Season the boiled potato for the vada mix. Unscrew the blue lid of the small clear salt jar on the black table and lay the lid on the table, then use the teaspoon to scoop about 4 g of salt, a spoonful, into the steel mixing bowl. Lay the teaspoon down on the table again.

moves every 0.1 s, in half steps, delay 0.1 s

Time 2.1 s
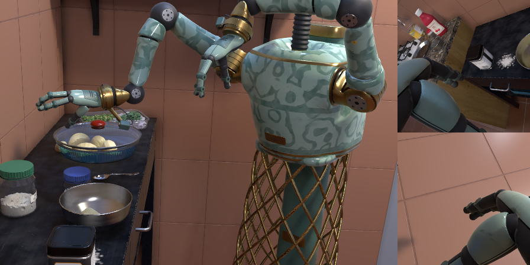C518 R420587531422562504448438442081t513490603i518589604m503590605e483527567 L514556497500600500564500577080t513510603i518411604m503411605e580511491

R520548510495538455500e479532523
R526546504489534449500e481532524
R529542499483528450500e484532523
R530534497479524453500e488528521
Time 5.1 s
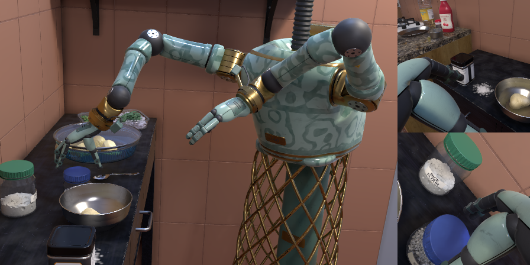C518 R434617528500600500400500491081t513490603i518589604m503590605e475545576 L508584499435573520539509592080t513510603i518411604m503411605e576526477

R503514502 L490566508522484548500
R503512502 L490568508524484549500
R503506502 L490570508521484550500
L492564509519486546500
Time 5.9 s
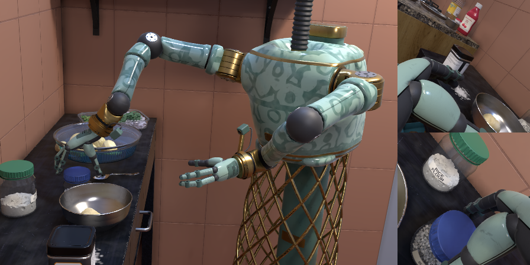C518 R434621528500600500400500491081t513490603i518589604m503590605e474546575 L503606502403517517517500599080t513510603i518411604m503410605e561568479

L502500501
hold
R503500502t500505501i500495501m500495500
R502502501
R502502501t500505501i500494501m500495500
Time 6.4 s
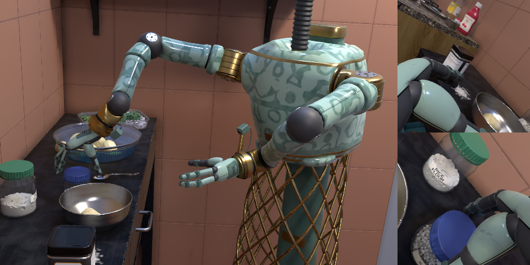C518 R434621528500600500400500491081t513491604i518587605m503588605e474546575 L503606502403517517517500599080t513510603i518411604m503410605e561568479

Rt500506500i500495500m500495500
Rt500505500i500495500m500495500
Rt500505500i500496500m500495500
Rt500505500i500496500m500495500
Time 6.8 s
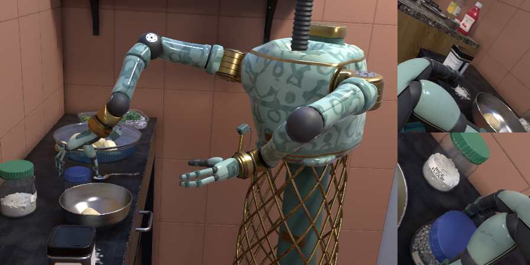C518 R434621528500600500400500491069t513499605i518580605m503581605e474547575 L503606502403517517517500599080t513510603i518411604m503410605e561568479

Rt500505500i500496500m500495500
Rt500505500i500496500m500495500
Rt499500500i500501500m500499500
Rt500512500i500493500m500497500
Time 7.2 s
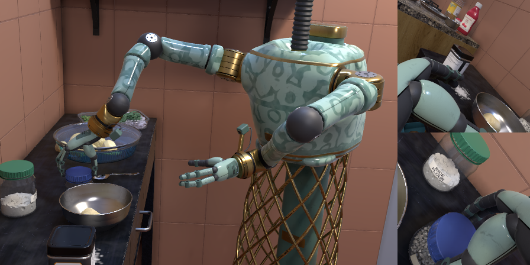C518 R434621528500600500400500491061t513502604i518576605m503576605e474547575 L503606502403517517517500599080t513510603i518411604m503410605e561568479

Rt501526498i500485500m500492500
Rt503535494i499478498m500488498
Ri499478498
Rt503534493i499477497m500487498
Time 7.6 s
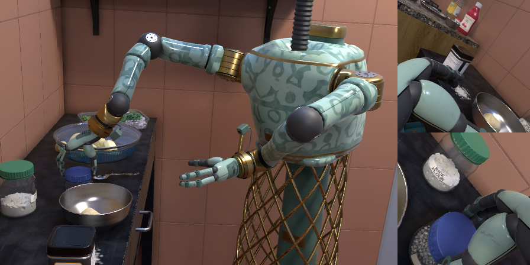C518 R434621528500600500400500491058t513505605i518575605m503576605e474547575 L503606502403517517517500599080t513510603i518411604m503410605e561568479

hold
Rt502533493
hold
R504486500500504500500
R506462501500510500500
R506438501500518500500 L504500500500498500500
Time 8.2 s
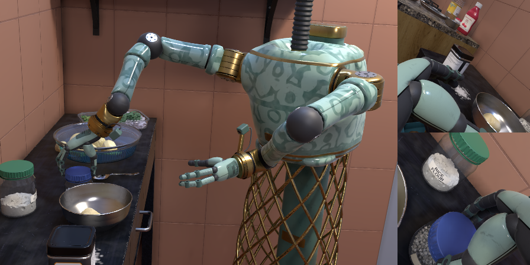C518 R434620528500600500400500492057t513505605i518575605m503575605e474546575 L503606502403517517517500599080t513510603i518411604m503410605e561568479

R503418502500530500500
R515418495502538501500
R534436486502542501500
R554458476500542500500
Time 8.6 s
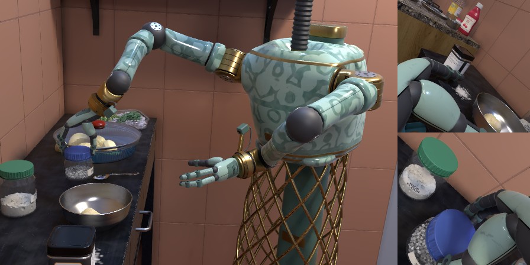C518 R435605527500600500401500513056t513506604i518575605m502573605e476539574 L503606502403517516516500599080t513510603i518411604m503410605e561568479

R574480470500542500500i499476497m502491499
R587492464500542500500
R591496461500542500500
R590496463500544500500
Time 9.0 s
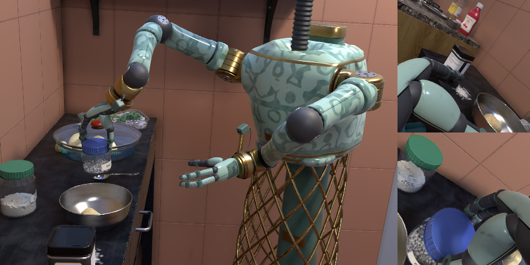C518 R450599521499600500410499544056t513506604i518575605m503573605e480534562 L503606502403517516516500599080t513510603i518411604m503410605e561568479

R590496463501544498500
R590496463499542497500
R590498463498542499500
R588498462498542499500
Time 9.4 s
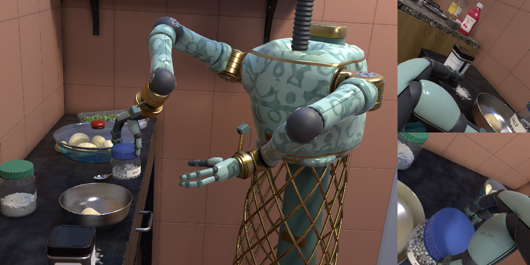C518 R469598512500600501429499571056t513506604i519575605m504573605e487534547 L503606502403517516516500599080t513510603i518411604m503410605e561568479

R587496464500542500500
R580498469500540500500e551516447 L497500501
R567498477498534499500e546510458 L486500503
R553498485498530499500e535510470 L481498505
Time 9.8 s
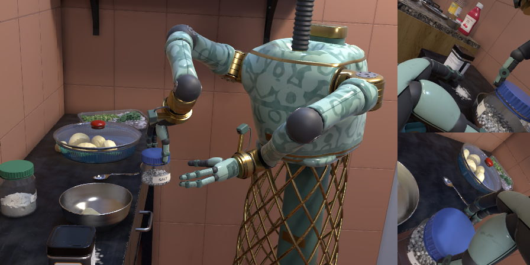C518 R487598504499600501455499589056t513506604i519575605m504573605e497536535 L502606502403517516516500599080t513510603i518411604m503410605e561568479

R544498494498526499500e522512478 L480498506
R529500499500518500500e515512486 L478500505
R513500501500508500500 L478500505
L484500504
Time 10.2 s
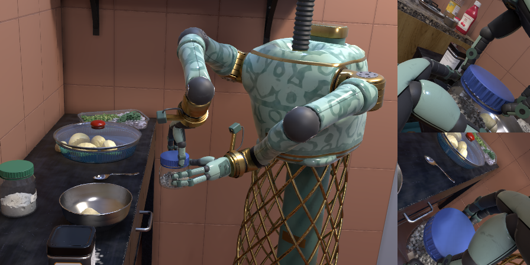C518 R497597501499600500473499596056t513506604i519575605m504573605e503537531 L497606502403517516516500599080t513510603i518411604m503410605e559568481

hold
L501500503
hold
hold
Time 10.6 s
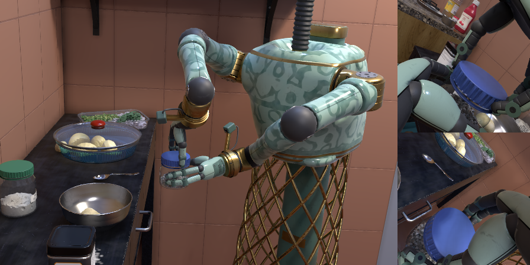C518 R497597501500600500474500596056t513506604i519575605m504573605e503537530 L495606503403517516516500599080t513510603i518411604m503410605e558568482

hold
R502500504
L503500502
R502500504 L505500503
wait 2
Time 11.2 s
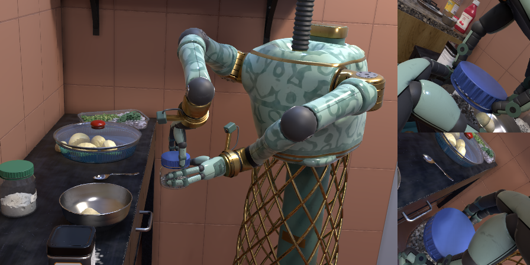C518 R497598502500600500473500596056t513506604i519575605m504573605e503537531 L495606503403517516516500599080t513510603i518411604m503410605e558568482

hold
Lt500495501m500505500
Rt504533493i498476497
Lt500495501m500505500
Lt500494500m500505500
Lt500495500m500505500
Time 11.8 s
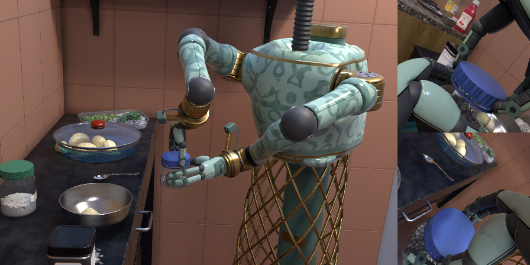C518 R497597502500600500473500596056t513506604i518575605m503573605e503537531 L495606503403517516516500599080t513505604i518411604m504415605e558568482

Lt500496500m500499500
Lt500495500m500499500
Lt500495500
Lt500495500
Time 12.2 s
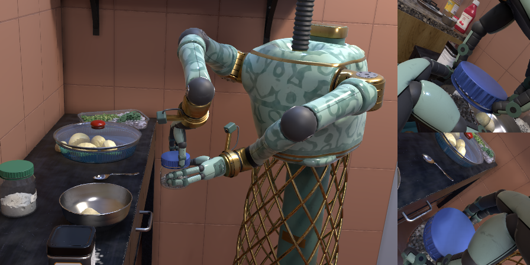C518 R497597502500600500473500596056t514506604i518576605m503573605e503537531 L495606503403517516516500599072t513498605i518411604m503416605e558568482

Lt500494500
Lt500493500
Lt500497500i500501500m500501500
Lt500487499i500509502m500506500
Lt501474496i499517504m500511500
Lt502466492i499521503m500514500
Li499519503
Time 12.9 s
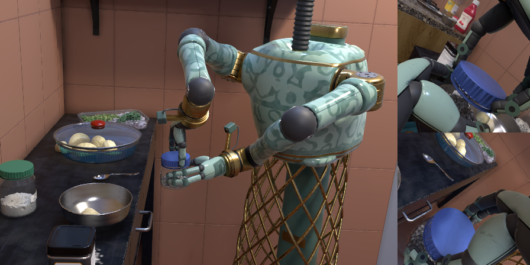C518 R497597502500600500473500596056t514506604i518575605m503573605e503537531 L495606503403517516516500599063t513492604i518415605m503417605e558568482

Lt503464490i499522502m500516499
hold
Rt501533493
hold
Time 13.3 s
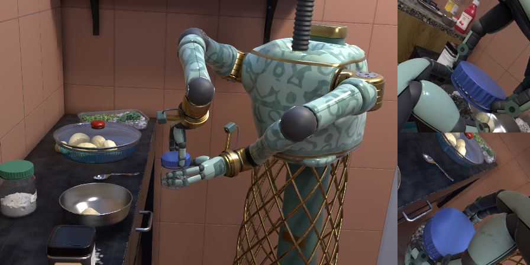C518 R497598502500600500473500596056t514506604i518575605m503573605e503537531 L495606503403517516516500599061t513491604i518417606m503418605e558568482

hold
hold
Re513496494
Re524488491
Re526490492
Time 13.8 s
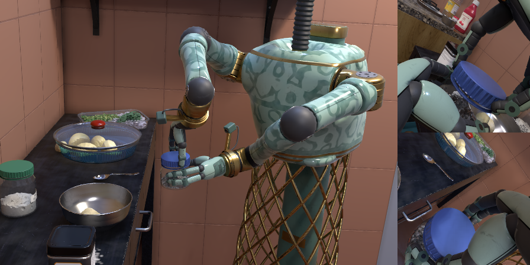C518 R497598502500600500474500596056t513506604i518575605m503573605e504536530 L495606503403517516516500599061t513491604i518417606m503418605e558568482

R502498504500492500500e519492495 L502498501500502500500
R501498505500476500500e512488500 L500498500500506500500
R501498505500458500500 L503500499502508501500
R501498505500444500500 L503500499500510500500
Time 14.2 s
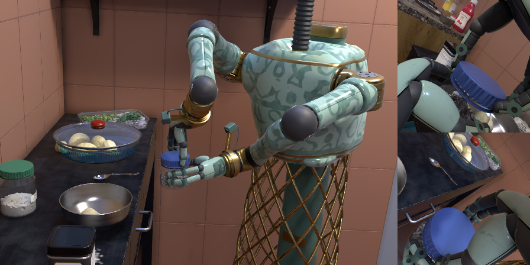C518 R497597502500600500462500592056t515506605i518575605m503572605e508532530 L495606503403517518519500598061t513491604i517417606m503418605e558568482

R501498505500430500500 L503500499500512500500i499519502m501516499
R500498504500416500500 L503498499500514500500
R500498504500408500500 L503500499500516500500
R500498504500408500500 L502500501500516500500
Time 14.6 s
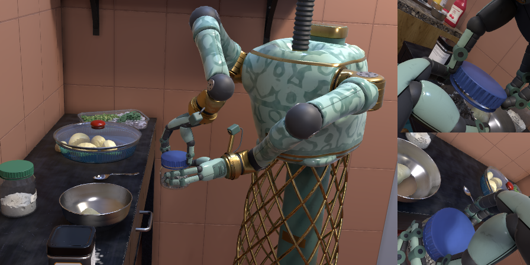C518 R496597502500600500418500557056t514506604i518575605m503573605e509525535 L495606503405517527528500596061t514491604i517417606m503418605e560566480

R500498504500408500500e488468539 L502500501500516500500
R498498503500406500500 L500500500500516500500t501464490
R499498502500406500500 L500500500500516500500
R502498501500408500500 L502500501500516500500
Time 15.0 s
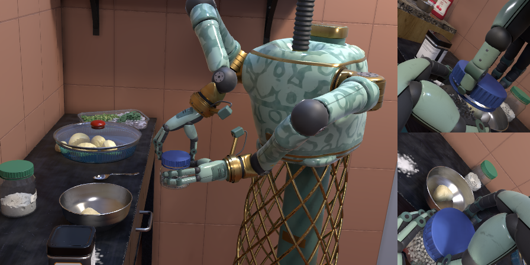C518 R496597503500600500401500488056t513506604i518576605m503573605e506517544 L495606503409517539540500592061t514491604i517417606m503418605e562563477

R502498501500408500500t501533494m502491499 L500500500500514500500
R502498501500406500500 L500500500498514499500
R502498501500406500500 L500500500498516499500
R502498501500408500500 L500500500501516498500
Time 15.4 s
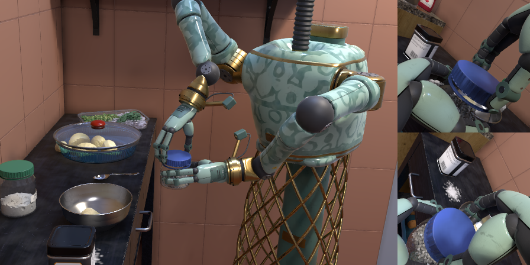C518 R495597503500600500433500426056t511507605i518576605m504574605e497515557 L496606503415517549550500587061t513491604i517417606m504418605e564561475

R502500501500410500500 L500500500501514498500
R503500499501414498500 L499500497500514500500
R503498495500418500500t506531494i498474498m501489499e556468454 L500498496500514500500
R502496492497414501500 L501498494500514500500t503464491i500517502m500515499
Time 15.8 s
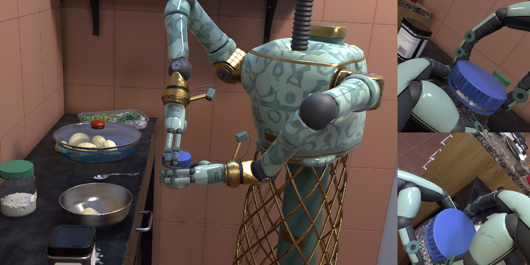C518 R495597503500600500495500400056t509507604i518576605m504575605e494515565 L496606504421517559560500580061t511492604i517418606m504418605e565559473

R504496498500410500500 L501500498500516500500
R502498501502408501500t506533493 L500500500500516500500
R501498503502406501500e489536449 L497500501500514500500
R502498501502406501500 L498500499499514497500
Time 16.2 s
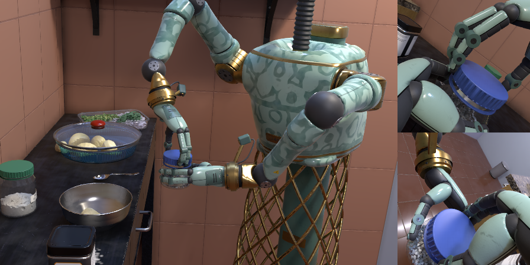C518 R495597502500600499560500420056t511506605i517576605m503574605e499515555 L496606504428516568569500573061t511492604i519418606m504418605e567557472

R503498499500408500500 L499500497499516497500t505463491
R504498500500408500500 L502500497500516500500
R505498499502406501500t507533493i499475497 L502500497500514500500
R505498499502406501500e510562441 L501498498503514499500
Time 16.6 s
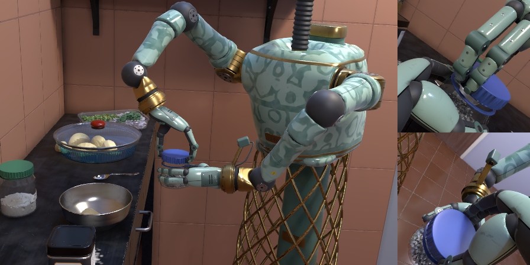C518 R495596502500600500598499479056t511506605i517575605m503573605e496524545 L496606504437518576577500564061t511492604i519418606m504418605e568556471

R505500499500420500500 L501498498502514501500
R507500500500456500500 L502498497500508500500t506464491i498517502
R505500503499486502500
L503496502
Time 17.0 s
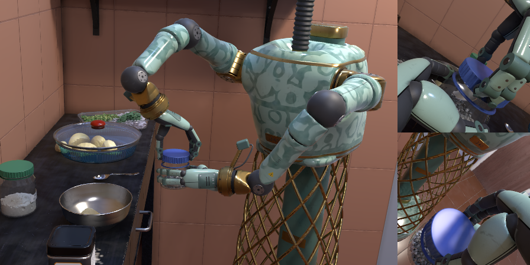C518 R495596501500600500596500526056t514505605i517575605m503572605e498533536 L496607503443518581582500558061t512492604i518417606m503418605e568556471

R502502504500502500500t502534493
hold
hold
R504500500
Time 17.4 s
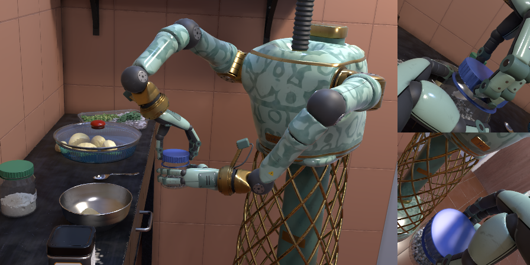C518 R495596502500600500596500527056t513506605i517575605m503573605e498533536 L496606504443518581582500557061t513492604i518417606m503418605e568556471

hold
hold
R503496502
R504492500
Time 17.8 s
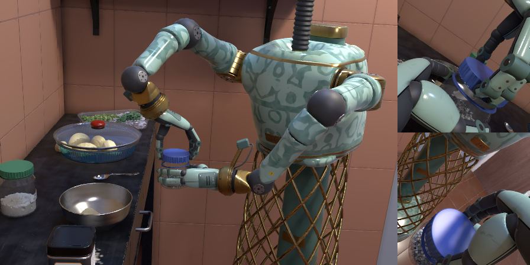C518 R495596502500600500596500527056t513506605i517575605m503573605e498533536 L496606503443518581582500557061t513492604i518417606m503418605e568556471

R504490500
R503492502
R503496502 L502498501
R503498502
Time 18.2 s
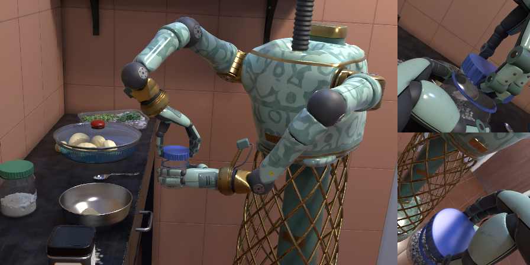C518 R495594501500600500596500527056t513506605i517575605m503573605e498532537 L496606503443518580582500558061t514492604i518417606m503418605e568556471

hold
hold
Rt501533493 Lt502464490i499516502
hold
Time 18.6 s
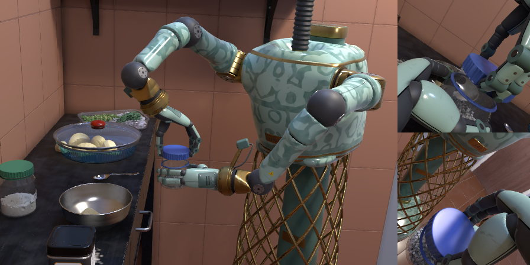C518 R495594501500600500597500526056t514506605i517575605m503573605e498532537 L496606503443517580582500558061t514492604i517417606m503418605e568556471

hold
hold
R505486503499538502500 Lt501464491
R504474505499576502500
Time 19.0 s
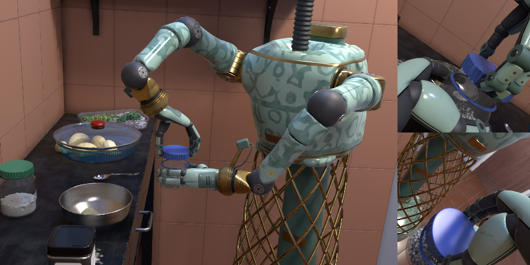C518 R495594501500600500597500522056t513506605i517575605m503573605e498532537 L496606503443517580582500558061t514491604i517416606m503418605e568556471

R497472512500590500500
R489478519500592500500e501450552
R477488526498590499500e506456552
R469496533500588500500
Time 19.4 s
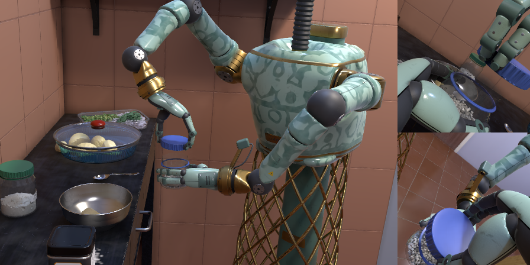C518 R493588504500600500590500455056t513506605i517575605m503573605e498519549 L496606503443517580582500558061t513491604i517416606m503418605e568556471

R465500535500590500500
R463500534500590500500
R465502535500588500500e518476536
R466506533502588501500
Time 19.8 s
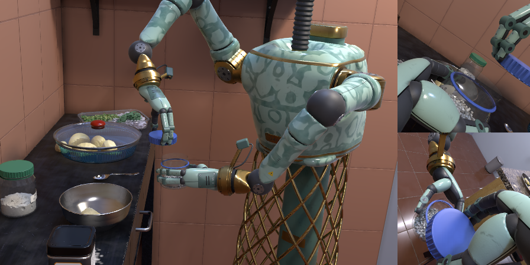C518 R485588511501600499540499409056t513506605i517575605m503573605e500511562 L496606503443517580582500558061t513491604i517416606m503418605e568556471

R465520530501590503500
R464536529499588502500
R467548532502582501500
R470552531504578500500e411576575
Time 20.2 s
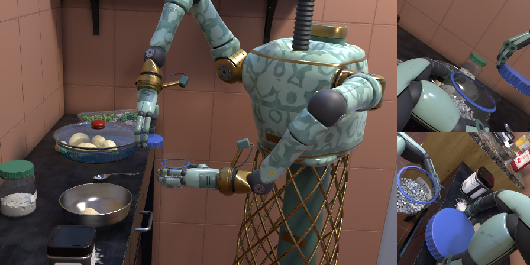C518 R476594518500600499474499403056t513506605i517575605m503573605e499509572 L496606503443517580582500558061t513491604i517416606m503418605e568556471

R468552530503580502500e426582542
R464554529501586503500e445570502
R464556529501590503500 Lt501464491m501516500
R464556529501592503500
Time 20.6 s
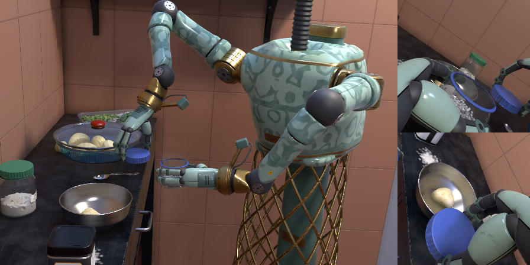C518 R469607525501600500422501437056t513506605i517575605m503573605e483526583 L496606504443518580582500558061t513491604i517416606m503418605e568556471

R464558529501590503500
R463558531499590502500
R466558529499580502500
R474558524501564503500
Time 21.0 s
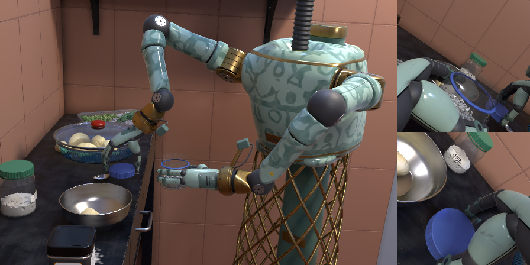C518 R460620531501600500400501501056t513506605i517575605m503573605e478534571 L496606503443517580582500558061t511491604i517416606m503417606e568556471

R486556515501540503500
R496552507499516502500
R501542503
R503530502500500500500
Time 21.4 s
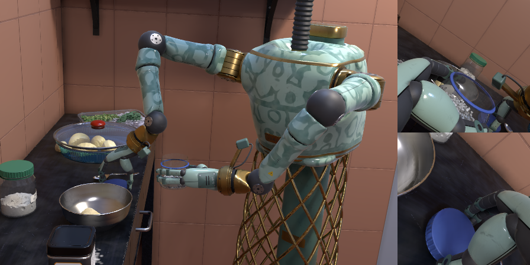C518 R457632533500600500403500525056t513506605i517575605m503573605e477544562 L496606503443517580582500558061t511491604i517416606m503417606e568556471

R504518500
hold
Lt504465491i499516502m501517499
hold
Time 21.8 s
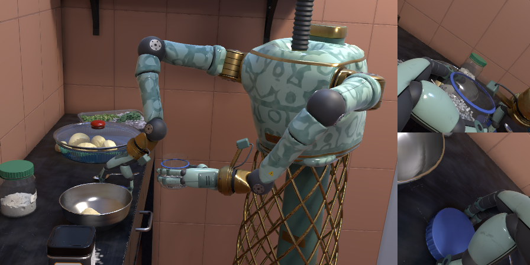C518 R457635533500600500403500525056t513506605i517575605m503573605e477547560 L496606503443517580582500558061t512491604i517416606m503417606e568556471

hold
hold
hold
R503498499
hold
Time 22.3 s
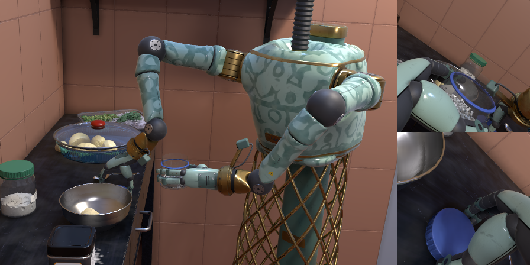C518 R457635533500600500403500525056t513506605i517575605m503573605e477547560 L496606503443517580582500558061t512491604i517416605m503417605e568556471

Rt501533493i500476497
hold
hold
Rt501524497i499483499m501494499
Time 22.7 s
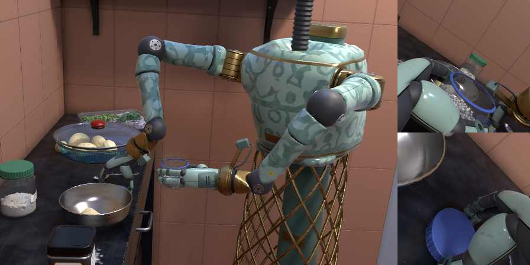C518 R457635533500600500403500525056t511505604i519575605m504573605e477547560 L496606503443517580582500558061t512491604i517416605m503417605e568556471

Rt501507500i499495500m500498500
Rt501499500i499501500m500501500
Rt501498500i499502500m500502500
Rt501497500i500503500m500503500
